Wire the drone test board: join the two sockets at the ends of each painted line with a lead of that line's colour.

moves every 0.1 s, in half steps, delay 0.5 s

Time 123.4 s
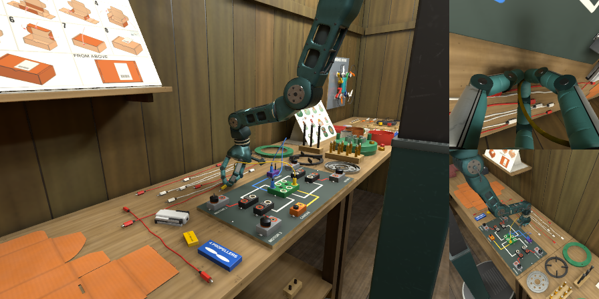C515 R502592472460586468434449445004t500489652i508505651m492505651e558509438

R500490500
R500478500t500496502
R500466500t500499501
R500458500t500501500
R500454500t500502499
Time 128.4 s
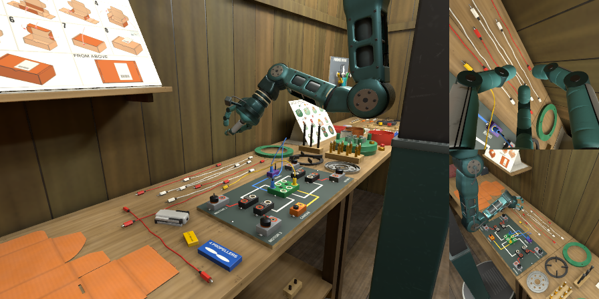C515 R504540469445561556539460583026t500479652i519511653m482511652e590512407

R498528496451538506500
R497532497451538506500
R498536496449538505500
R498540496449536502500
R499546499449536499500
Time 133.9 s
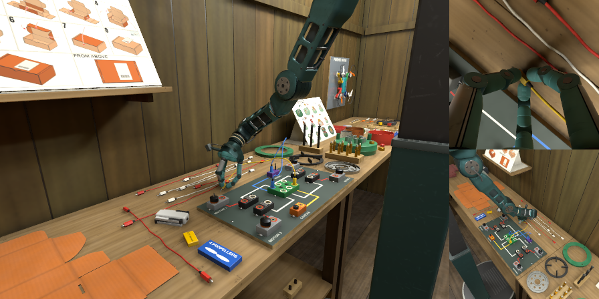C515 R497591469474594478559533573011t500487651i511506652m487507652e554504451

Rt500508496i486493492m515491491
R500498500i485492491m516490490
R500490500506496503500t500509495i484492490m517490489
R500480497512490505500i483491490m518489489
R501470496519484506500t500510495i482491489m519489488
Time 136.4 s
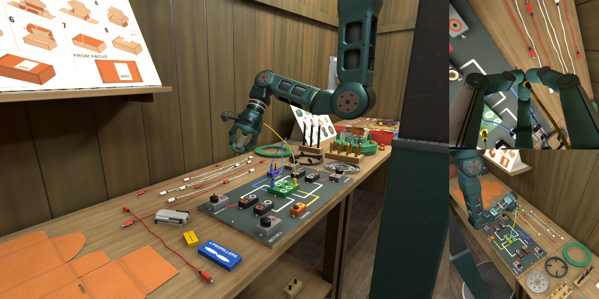C515 R510556460466588533526475593006t500490649i510506651m489506651e582513414

Rt499523484i465483469m536480467 B446500500
Rt499523484i464483468m536480466 B440500500
Rt499524484i464483468m537480465 B437500500
Rt499524484i464483468m537480465 B440500500
Rt499523484i464483468m537480465 B446500500
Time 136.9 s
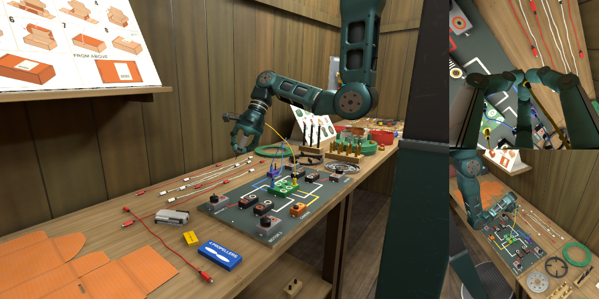C515 R512557458466588533526476593006t500490649i509505650m489506651e586513411

Rt499523484i464483468m537480465 B458500500
Rt499523484i464483468m537480465 B472500500
Rt499523484i464483468m537480465 B487500500
Rt499523484i464483468m537480464
Rt500525482i465480467m535480467
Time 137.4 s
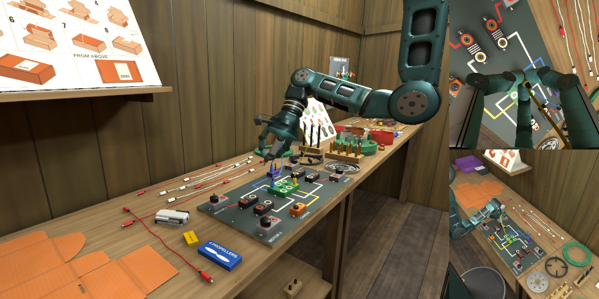C515 R534556435465588533527475593006t500491649i509505650m489506650e607513389

hold
hold
hold
hold
R512492490507496498500
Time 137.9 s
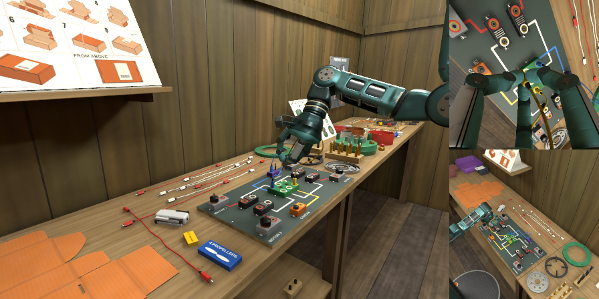C515 R544556426465588533527475593006t500490649i509505650m489506650e616513380

R522484482513492495500
R534480472519486491500
R541482467522482488500
R538494470522480485500
R530510476519480479500
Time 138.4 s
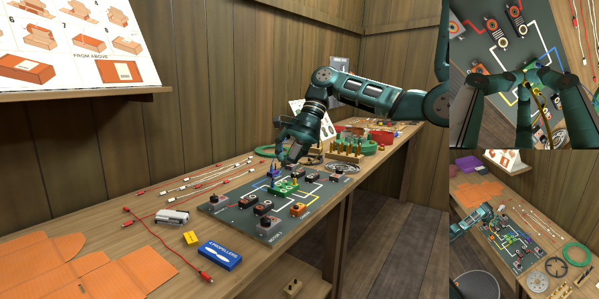C515 R543556426465588533526475593006t500491649i509505650m489506650e615513380

R518528487515480475500
R510542493512480473500
R504550496512480473500
R501556496509480473500
R500568497506486479500
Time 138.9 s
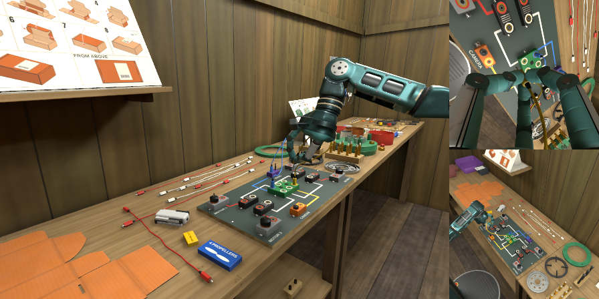C515 R551553420468585542512459590005t500491649i509505650m489506650e625512375

R501578499504492487500
R500572500501496493500
R500556500
R500530500
hold
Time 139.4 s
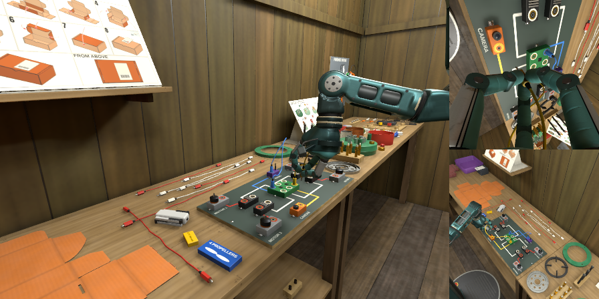C515 R554563418479585548485449585006t500491649i509505650m489506650e624512379

hold
hold
R499504501497500500500
R496510504496500499500
R496510504
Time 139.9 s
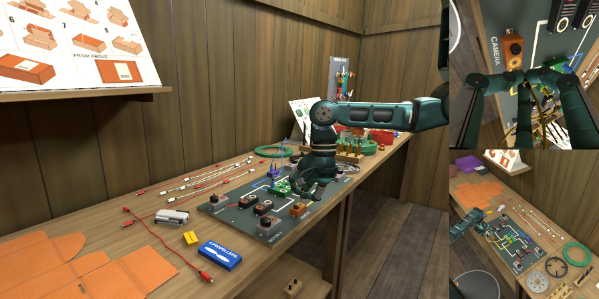C515 R555579418483586548479449583005t500491649i509505650m489506650e621513381

R499508501499500499500
R500508500
R500508500
hold
R500502500
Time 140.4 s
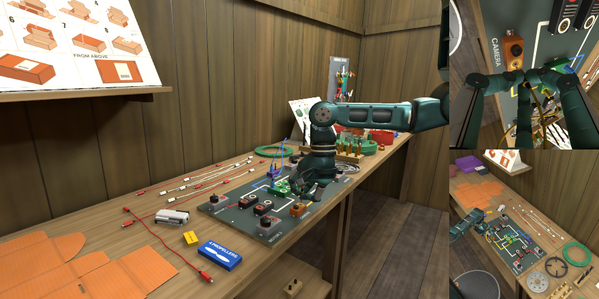C515 R554580418483587547479450584005t500491649i509505650m489506650e621513381

hold
hold
R503500497
hold
R504504498
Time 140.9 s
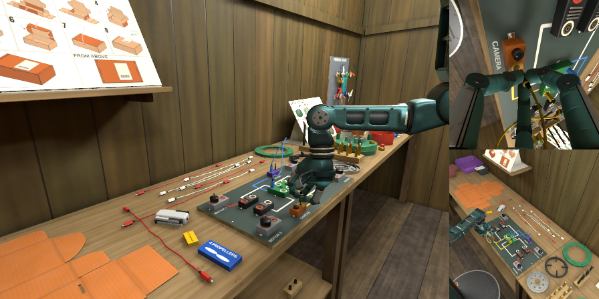C515 R554582418484587546478451584005t500491649i509505650m489506650e620513381

R503508500
R501512501
R500514500
R500516500
R500516500
R501520501
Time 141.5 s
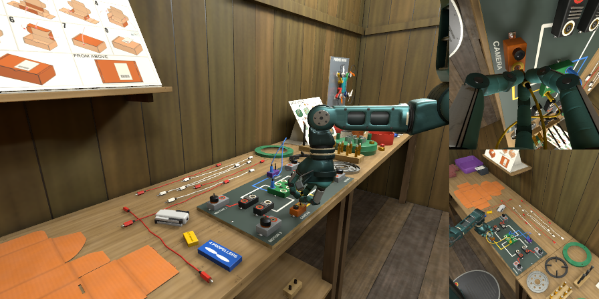C515 R554582418484587547479451584005t500491649i509505650m489506650e620513381

R503522503
R502524504
R500524506
hold
hold
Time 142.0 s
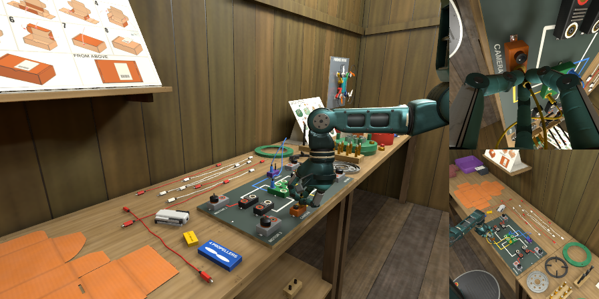C515 R554584418483587547479450584005t500491648i509505650m489506650e620513381

hold
R503510500
R504502496
R504498496
R504496496t500522485i465480468m535480469
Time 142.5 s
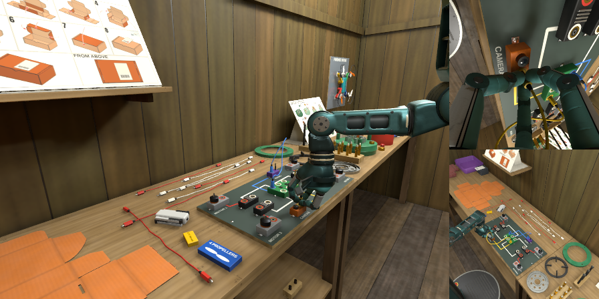C515 R554585418483587547479450584005t500492647i510506650m489506650e619513381

Rt500516490i473484478m527484479
Rt500502499i491495494m510494494
Rt500491504i505503501m497502501
Rt500490504i507504502m495503502
Rt500490504i506504502m495503502
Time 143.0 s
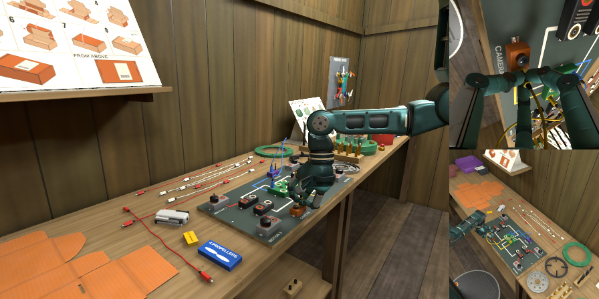C515 R554585418484587546478451584005t500492648i510506650m489506650e620513381

Rt500494502i504502501
R500500500i501500500m499501500
Rt500495502
R500496500t500495502
R500492500t500494502
